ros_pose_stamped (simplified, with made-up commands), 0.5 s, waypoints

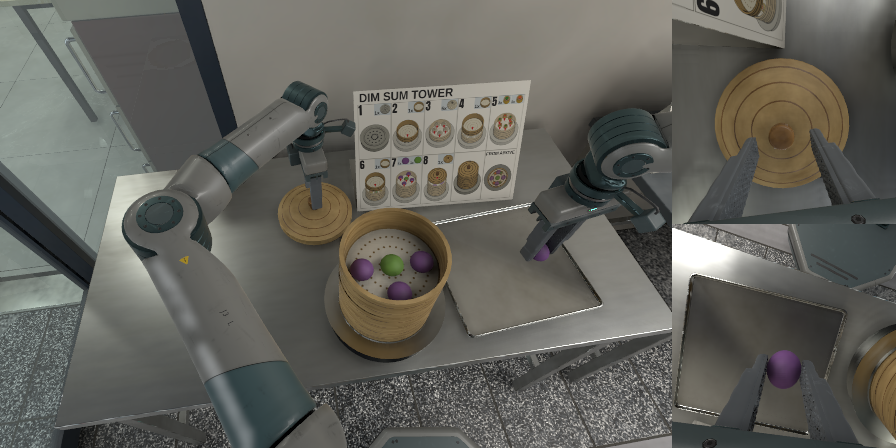R 481 -114 201, 0 0 -100, -31 95 0, 37. L 706 317 96, 0 0 -100, -96 -27 0, 58. Base. Camera 122 256 802, 57 1 -82, 0 -100 -1
right_pose: {position: {x: 0.4812, y: -0.1138, z: 0.2011}, orientation: {x: 0.155, y: -0.988, z: 0.002, w: 0.001}}
right_gripper: {position: 0.0369}
left_pose: {position: {x: 0.7062, y: 0.3168, z: 0.0960}, orientation: {x: 0.796, y: -0.605, z: 0.002, w: 0.001}}
left_gripper: {position: 0.0584}
base: {forward: 0.0000, left: 0.0000, turn_left: 0.000}

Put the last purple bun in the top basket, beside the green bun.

right_pose: {position: {x: 0.4968, y: 0.0497, z: 0.2852}, orientation: {x: 0.097, y: -0.995, z: 0.000, w: -0.002}}
right_gripper: {position: 0.0356}
left_pose: {position: {x: 0.7063, y: 0.3171, z: 0.0956}, orientation: {x: 0.796, y: -0.605, z: 0.002, w: 0.001}}
base: {forward: -0.0001, left: 0.0002, turn_left: 0.000}
